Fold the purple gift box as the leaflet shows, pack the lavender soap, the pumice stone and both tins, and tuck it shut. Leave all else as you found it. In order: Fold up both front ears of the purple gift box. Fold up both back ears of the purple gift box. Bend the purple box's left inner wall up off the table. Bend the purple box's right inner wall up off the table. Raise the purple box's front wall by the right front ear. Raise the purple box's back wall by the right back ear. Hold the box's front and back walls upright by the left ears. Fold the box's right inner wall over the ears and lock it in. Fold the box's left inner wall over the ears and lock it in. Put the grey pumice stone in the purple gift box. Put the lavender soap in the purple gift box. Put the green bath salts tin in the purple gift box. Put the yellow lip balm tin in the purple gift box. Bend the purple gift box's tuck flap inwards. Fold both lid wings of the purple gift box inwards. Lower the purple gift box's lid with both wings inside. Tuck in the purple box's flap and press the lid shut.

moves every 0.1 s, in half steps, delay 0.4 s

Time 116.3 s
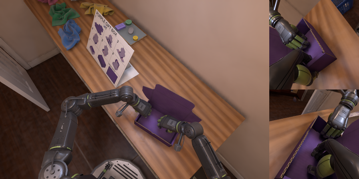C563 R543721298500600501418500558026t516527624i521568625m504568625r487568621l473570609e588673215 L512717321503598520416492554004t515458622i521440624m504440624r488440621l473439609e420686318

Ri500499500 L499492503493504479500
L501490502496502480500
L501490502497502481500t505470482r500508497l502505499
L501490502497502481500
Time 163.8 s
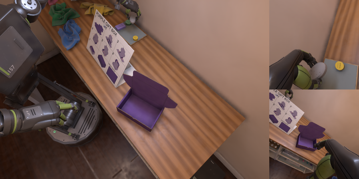C563 R437625286501600501582499557096t515488623i524605624m506606625r490540566l478539559e359598226 L499681483501599513400500504038t515482624i524428625m506429625r490458556l478458551e404605483

L482444414500512500500
L479450408500514500500
L476456407500514500500
L476460405502514500500
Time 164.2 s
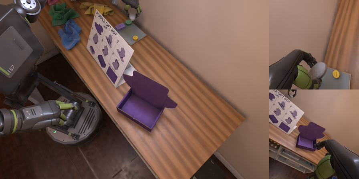C563 R437625286501600501582499557096t515488623i524605624m506606625r490540566l478539559e359597226 L499664467501599514400500508038t516482624i524428625m506429625r490457556l478458551e402602484

L476464403500516500500
L473470402500518500500
L471474402500518500500
L471478402500516500500
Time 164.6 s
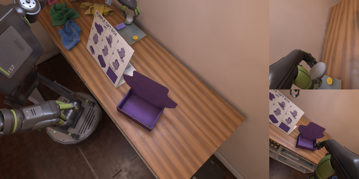C563 R437625286501600501582499557096t515488623i524605624m506606625r490540566l478539559e360597226 L495653448503599514402500518038t516482624i524428625m506429625r490457556l478458551e403602483

L471482402500518500500
L471488400500518500500e561536470
L471492400500518500500
L470494398500518500500
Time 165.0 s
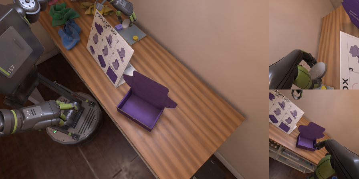C563 R437625286501600501582499557096t515488623i524605624m506606625r490540566l478539559e360597226 L489646425506599514405501532038t516482624i524428625m506429625r490457556l478458551e412610480

L471498400500518502500
L471502400502518500500t500485497
L473506400502520500500
L475512399500520500500e561526426
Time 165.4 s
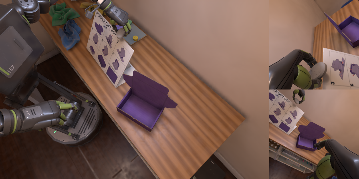C563 R437625286501600501582499557096t515488623i524605624m506606625r490540566l478539559e359597226 L484644406507599514409501542038t516482624i524428625m506429625r490457556l478458551e423616475

L477516401500518500500e556522423
L481520402500516498500
L484526403500516500500
L490532404500516500500
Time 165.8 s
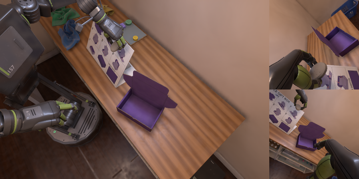C563 R437625286501600501582499557096t515488623i524605624m506606625r490540566l478539559e359597226 L478645384509599514416500555038t515482624i524429625m506429625r490457556l478458551e438624461

L496538404500514498500
L504544411500512498500
L514550417500510498500
L528558426
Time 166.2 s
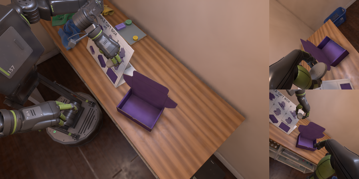C563 R437625286501600501582499557096t515488623i524605624m506606625r490540566l478539559e359598226 L474650362511599513424500565038t515482624i524429625m506429625r490457556l478458551e449629444

L541562437501502498500
L554564451501496498500
L568562464500492498500e499516459
L577560478500488498500e498512466
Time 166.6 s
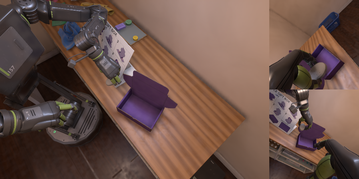C563 R437625285501600501582499557096t515488623i524605624m506606625r490540566l478539559e359597226 L476661340513598513431500572038t515482624i524429625m506429625r490457556l478458551e454637423

L584558489500486498500e498510466
L587554496498484499500e498510464
L591548504500480498500e497506462
L592546509500480498500e500502455
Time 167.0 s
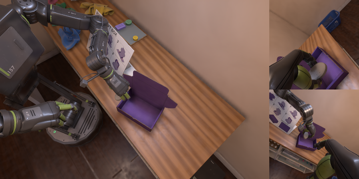C563 R437625285501600501582499557096t515488623i524605624m506606625r490540566l478539559e359597226 L487674330513598514429499570038t515482624i524429625m506429625r490457556l478458551e454640415

L589542510500480498500e499498449
L558526511500486498500
L522506507
hold
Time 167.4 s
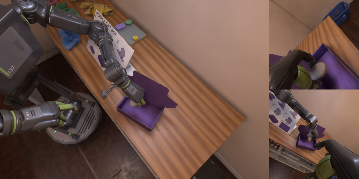C563 R437625285501600501582499557096t515488623i524605624m506606625r490540566l478539559e359597226 L505686327512598516421499561038t515482624i524429625m506429625r490457556l478458551e453642407

Lt502484498
L499496506500500498500
L501498504
L500514502
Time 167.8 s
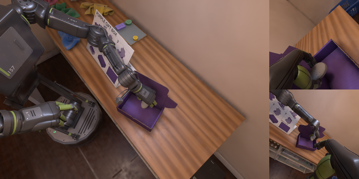C563 R437625285501600501582499557096t515488623i524605624m506606625r490540566l478539559e359597226 L518692328510598518416499554038t515482624i524429625m506429625r490457556l478458551e453642399

L502548500
L501576498
L499586496
L500576498
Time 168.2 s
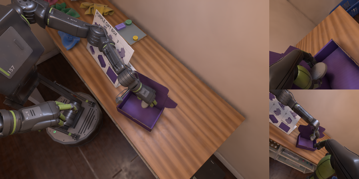C563 R437625285501600501582499557096t515488623i524605624m506606625r490540566l478539559e359597226 L518692328511598518416500554038t515482625i524429625m506429625r490457556l478458551e453642399

L500560500
L499544502
L499528502
L499516502t500491499i500504500m500504499
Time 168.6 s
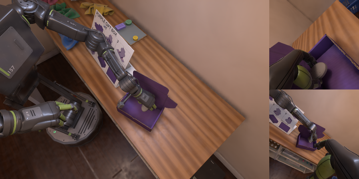C563 R437625285501600501582499557096t515488623i524605624m506606625r490540566l478539559e359597226 L519709327511598518416500554038t516482625i524429625m506430625r490457556l478458551e449648394

Lt500499500i500501500m500501500
Lt500502500i500498500m500498500
Lt500504500i500496500m500496500
Lt500507500i500491500m500490500r500501502l500501501
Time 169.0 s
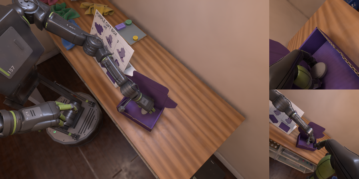C563 R437625285501600501582499557096t515488623i524605624m506606625r490540566l478539559e359597226 L519718327511598518416500554038t516482625i524429625m506430625r490457556l478458551e447650390

Lt500505500r500502504l501502503
Lt500501500i500496500m500495500r500504505l501502506
Lr500502506l500501504
Lr500500504
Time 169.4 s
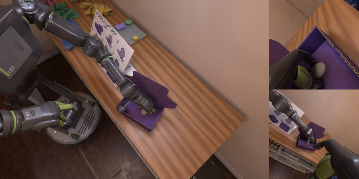C563 R437625285501600501582499557096t515488623i524605624m506606625r490540566l478539559e359597226 L519718327511598518416500554044t515485625i524425626m506426626r490457556l478458551e447651390

Lr500499503l500500502
Lr500500502
Lr500500502
Lr500500502l500500502
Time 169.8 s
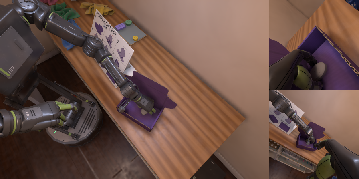C563 R437625285501600501582499557096t515488623i524605624m506606625r490540566l478539559e359597226 L519718327511598518416500554054t515488625i524420626m506419626r490460561l478460556e447651390

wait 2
L499498504l501501501
L497498507
hold
L499498502
hold
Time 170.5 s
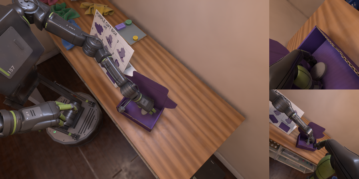C563 R437625285501600501582499557096t515488623i524605624m506606625r490540566l478539559e359597226 L519718327511598518416500554053t515487625i524420626m506419626r490459566l478460559e447651390

L498494500
L499476502
L499454502e514482517
L497428505
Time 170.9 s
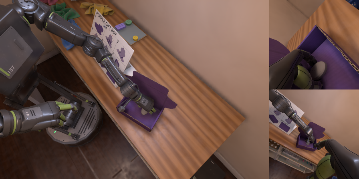C563 R437625285501600501582499557096t515488623i524605624m506606625r490540566l478539559e359597226 L519718327511598518416500554053t515487625i524420626m506419626r490459566l479461560e447651390

L495410505
L493402506
L493402506
L495436503
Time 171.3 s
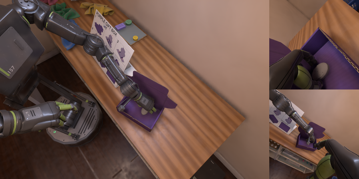C563 R437625285501600501582499557096t515488623i524605624m506606625r490540566l478539559e359597226 L519714327512598518416500554053t515487625i524420626m506419626r490459566l479461560e448649393

L499476502
hold
hold
hold
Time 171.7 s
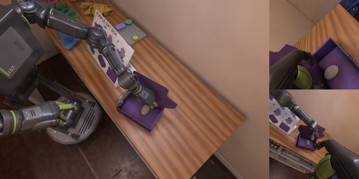C563 R437625286501600501582499557096t515488623i524605624m506606625r490540566l478539559e359597226 L518694328512598518416501554053t515487625i524420626m506419626r490459566l479461560e453643399

hold
Le506488499
L498498500e511472502
Le515462503
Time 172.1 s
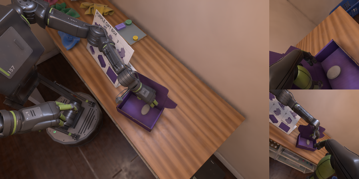C563 R437625285501600501582499557096t515488623i524605624m506606625r490540566l478539559e359597226 L518691328511598518416500554053t515487625i524420626m506419626r490459566l479461560e453642400

Le515462501
Le513462501
Le512460497
L499496502e509460496
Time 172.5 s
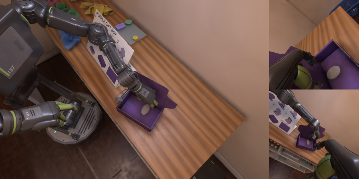C563 R437625285501600501582499557096t515488623i524605624m506606625r490540566l478539559e359597226 L518691328512598518416500554053t515487625i524420626m506419626r490459566l479461560e454639400

Le508462492
Le505468495
hold
hold
